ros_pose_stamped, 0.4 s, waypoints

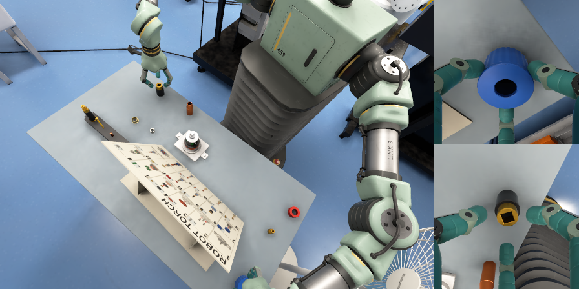R 430 -323 81, 0 0 -100, -100 -4 0, 47, tips 0 -31 146, 27 16 146, -28 16 147. L 598 450 44, 0 0 -100, -3 100 0, 52, tips 0 33 146, 29 -17 146, -30 -18 146. Base. Camera 652 236 744, -34 -27 -90, -79 60 12
right_pose: {position: {x: 0.4298, y: -0.3232, z: 0.0807}, orientation: {x: 0.721, y: -0.693, z: 0.000, w: 0.001}}
right_gripper: {position: 0.0471}
right_thumb: {thumb_x: 0.0000, thumb_y: -0.0314, thumb_z: 0.1465}
right_index: {index_x: 0.0266, index_y: 0.0162, index_z: 0.1463}
right_middle: {middle_x: -0.0276, middle_y: 0.0161, middle_z: 0.1466}
left_pose: {position: {x: 0.5977, y: 0.4503, z: 0.0437}, orientation: {x: 0.014, y: -1.000, z: -0.001, w: 0.001}}
left_gripper: {position: 0.0517}
left_thumb: {thumb_x: 0.0000, thumb_y: 0.0328, thumb_z: 0.1465}
left_index: {index_x: 0.0295, index_y: -0.0170, index_z: 0.1464}
left_middle: {middle_x: -0.0298, middle_y: -0.0176, middle_z: 0.1463}
base: {forward: 0.0000, left: 0.0000, turn_left: 0.000}

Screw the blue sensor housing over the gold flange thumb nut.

right_pose: {position: {x: 0.4299, y: -0.3233, z: 0.0806}, orientation: {x: 0.721, y: -0.693, z: 0.000, w: 0.000}}
right_gripper: {position: 0.0466}
right_thumb: {thumb_x: 0.0000, thumb_y: -0.0310, thumb_z: 0.1464}
right_index: {index_x: 0.0268, index_y: 0.0162, index_z: 0.1463}
right_middle: {middle_x: -0.0272, middle_y: 0.0164, middle_z: 0.1467}
left_pose: {position: {x: 0.5711, y: 0.4353, z: 0.1221}, orientation: {x: 0.029, y: -1.000, z: -0.001, w: 0.001}}
left_gripper: {position: 0.0367}
left_thumb: {thumb_x: 0.0000, thumb_y: 0.0167, thumb_z: 0.1410}
left_index: {index_x: 0.0108, index_y: -0.0057, index_z: 0.1389}
left_middle: {middle_x: -0.0110, middle_y: -0.0059, middle_z: 0.1388}
